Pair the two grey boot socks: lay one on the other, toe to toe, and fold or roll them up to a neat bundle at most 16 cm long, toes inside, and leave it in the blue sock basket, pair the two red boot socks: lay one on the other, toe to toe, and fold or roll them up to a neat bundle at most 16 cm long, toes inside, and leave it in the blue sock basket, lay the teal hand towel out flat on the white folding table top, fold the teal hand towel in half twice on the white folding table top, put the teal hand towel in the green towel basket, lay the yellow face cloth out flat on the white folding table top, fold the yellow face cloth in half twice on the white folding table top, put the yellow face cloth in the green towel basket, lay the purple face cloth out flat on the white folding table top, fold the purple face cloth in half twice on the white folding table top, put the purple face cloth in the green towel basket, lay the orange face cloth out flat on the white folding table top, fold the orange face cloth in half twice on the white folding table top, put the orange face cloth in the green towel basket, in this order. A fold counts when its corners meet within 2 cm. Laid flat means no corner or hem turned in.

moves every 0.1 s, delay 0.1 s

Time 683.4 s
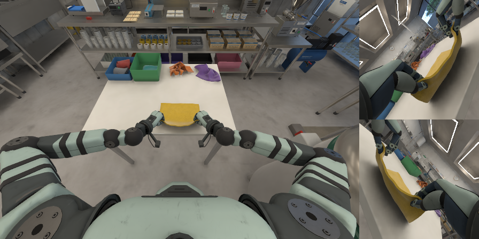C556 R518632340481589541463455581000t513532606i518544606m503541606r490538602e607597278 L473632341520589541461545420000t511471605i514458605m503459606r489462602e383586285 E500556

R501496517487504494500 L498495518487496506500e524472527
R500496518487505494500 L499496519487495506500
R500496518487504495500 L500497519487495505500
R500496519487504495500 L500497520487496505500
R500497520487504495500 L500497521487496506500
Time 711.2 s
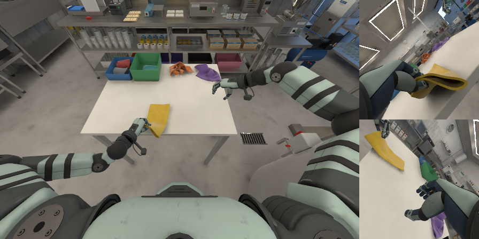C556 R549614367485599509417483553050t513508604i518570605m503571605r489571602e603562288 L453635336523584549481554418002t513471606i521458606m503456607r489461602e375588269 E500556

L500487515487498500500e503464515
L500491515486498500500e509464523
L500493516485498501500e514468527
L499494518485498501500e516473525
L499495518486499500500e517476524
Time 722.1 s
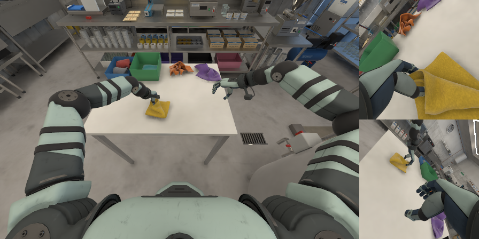C556 R549613366485599509417483553050t513508604i518570605m503571605r489571602e603562287 L456647384513599488490490401028t513482605i518442605m503440605r489446602e416568310 E500556

L499499502502499500500t500518500i500480501m500482501r500480501
L500500501502499500500t500520500i500479500m500481500r500478500
L500500500502500499500t500518499m500487499
L500499501502500499500t500513498r500490499
L499499502502499500500t500508498
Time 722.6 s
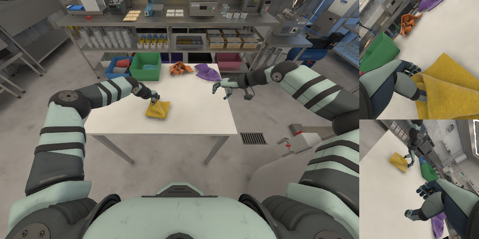C556 R549613366485598509417483553050t513508604i518570605m503571605r489571602e603562287 L456648385513599491490492401068t513501605i518420606m503421606r489423603e416568310 E500556

L500499502502499500500
L500499501t500499500
L500499501502500500500t500496501
L500498501t500495501
L499499501502500500500
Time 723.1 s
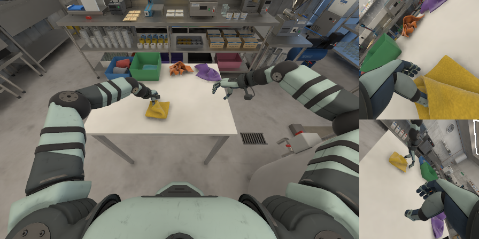C556 R549613366485598509417483553050t513508604i518570605m503571605r489571602e603562287 L456647387513599494491495400076t513507604i518418605m503419605r489419602e416569310 E500556

L499499502
L499500501501500499500t500498501
L500499501501500499500
hold
L500499500501500500500t500498500
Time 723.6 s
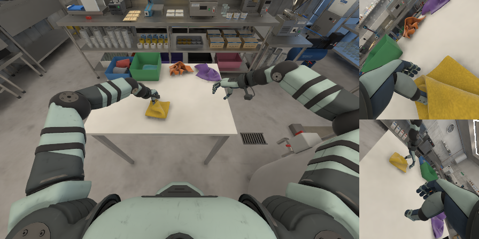C556 R549613366485598509417483553050t513508604i518570605m503571605r489571602e603562287 L456647388514599496491497400073t513504605i518418605m503419605r489419602e416569310 E500556

L500499501
L500499501501500500500
hold
hold
hold
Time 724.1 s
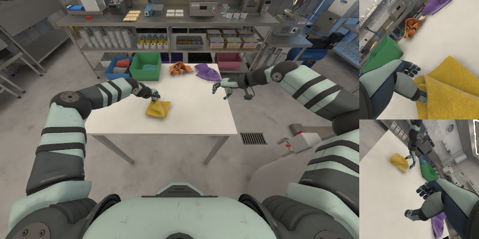C556 R549613366485599509417483553050t513508604i518570605m503571605r489571602e603562287 L457647389514599497491498400071t513502605i518418605m503419605r489419602e416569310 E500556

L499498498t499500500
L499495498500499500500
L500492498500498499500
L501489498500498498500
L501487498500498498500t500501500
L501487498500498498500
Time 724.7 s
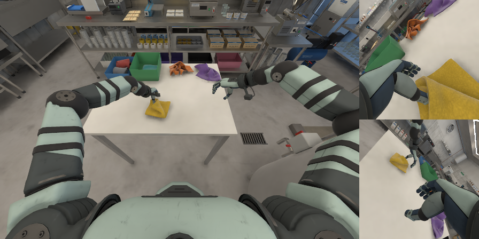C556 R549613366485599509417483553050t513508604i518570605m503571605r489571602e603562287 L457644389516599498494498400071t512502605i518418605m503419605r489419602e415568309 E500556

L504488499501498498500
L507489500502497498500
L511491501502497498500
L513493501502498498500
L514495501502499498500e507506504
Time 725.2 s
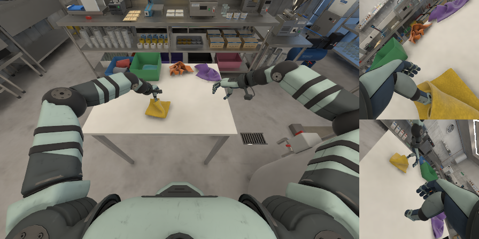C556 R549613366485599509417483553050t513508604i518570605m503571605r489571602e603562287 L461638389519598500498501400072t512503604i518418605m503419605r489419602e415565309 E500556

L514497501502499499500e508507504
L513499502502499499500e510505504
L513499502503499500500
L511500502503499500500
L511500501
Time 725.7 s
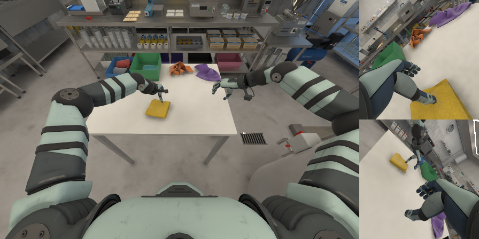C556 R549614366485599509417483553050t513508604i518570605m503571605r489571602e603562287 L468638391521598505500505400072t512503604i518418605m503419605r489419602e419567311 E500556

L507499501501500500500
L504499500501500500500
hold
hold
hold
hold
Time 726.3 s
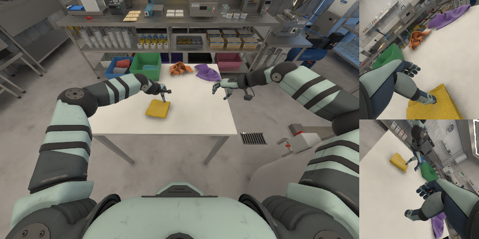C556 R549614366485598509417483553050t513508604i518570605m503571605r489571602e603562287 L471638392521598507500507400072t512503604i518418605m503419605r489419602e422568311 E500556

Le505496501
Le507492501
hold
L498498499501502500500e502496500
L496498499502505501500
